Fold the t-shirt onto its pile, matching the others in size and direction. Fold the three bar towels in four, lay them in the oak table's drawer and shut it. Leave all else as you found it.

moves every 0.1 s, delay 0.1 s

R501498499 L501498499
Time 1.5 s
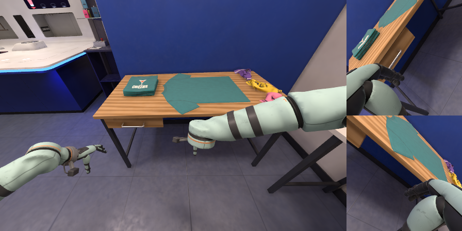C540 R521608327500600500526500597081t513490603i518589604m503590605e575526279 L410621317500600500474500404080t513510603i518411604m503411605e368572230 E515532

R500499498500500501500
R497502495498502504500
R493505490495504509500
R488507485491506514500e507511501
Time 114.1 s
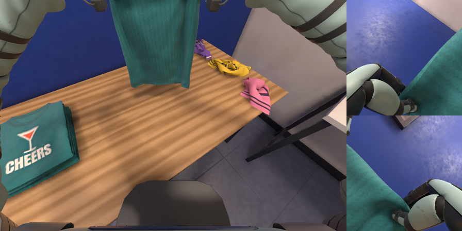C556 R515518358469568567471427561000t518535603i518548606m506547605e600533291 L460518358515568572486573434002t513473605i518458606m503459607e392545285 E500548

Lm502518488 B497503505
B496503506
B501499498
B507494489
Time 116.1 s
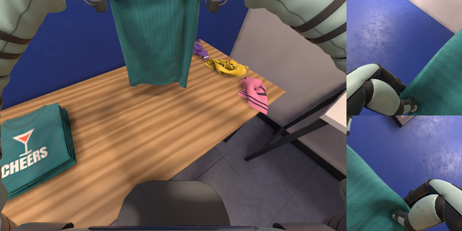C556 R515518358469568567471427561000t518535603i518548606m506547605e600533290 L460518358515568572486573434001t513473605i518458606m503459607e392545285 E500548

B501499499
B502498496
B503497494
B504496494
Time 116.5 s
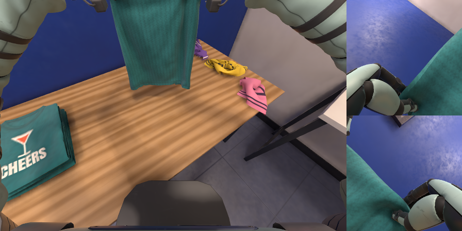C556 R515518358469568567471427561000t518535603i518548606m506547605e601533291 L460518358515568572486573434001t513473605i518458606m503459607e392545286 E500548

B500500500
hold
hold
hold
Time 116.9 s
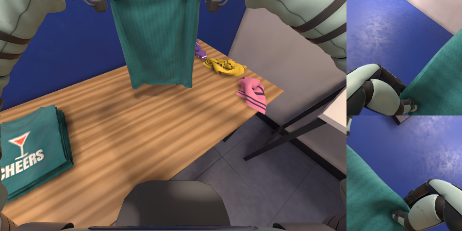C556 R515518358469568567471427561000t518535603i518548606m506547605e601533291 L460518358515568572486574434001t513473605i518458606m503459607e392545285 E500548

E500493
E500475
E500456
E500451
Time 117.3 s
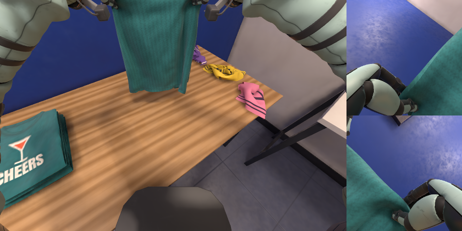C552 R515520357469568566471427562000t518535603i518548606m506547605e600535289 L460520357515568572486573433001t513473605i518458606m503459607e392547284 E500543

E500465
hold
hold
hold
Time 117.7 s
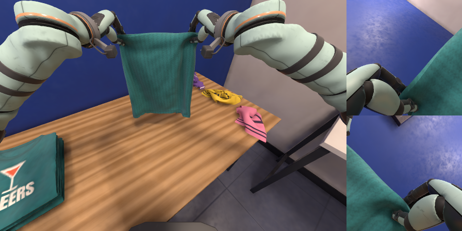C545 R515523355469568567471427561000t518535603i518548606m506547605e600538287 L460523355515568572486573434001t513473605i518458606m503459607e392550282 E500536

hold
hold
hold
hold
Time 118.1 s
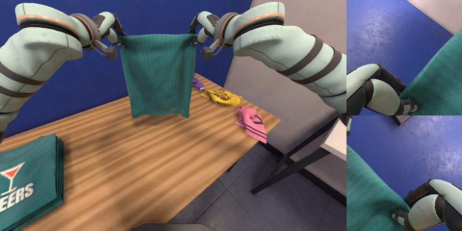C544 R515523355469568567471427561000t518535603i518548606m506547605e600538287 L460523355515568572486573434001t513473605i518458606m503459607e392550282 E500536

hold
hold
hold
hold
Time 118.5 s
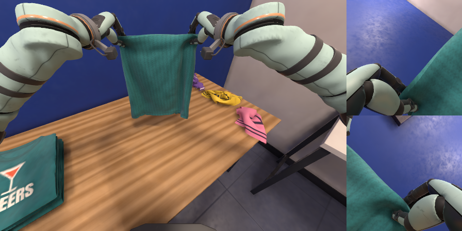C544 R515523355469568567471427561000t518535603i518548606m506547605e600538287 L460523355515568572486573434001t513473605i518458606m503459607e392550282 E500536

hold
hold
hold
hold
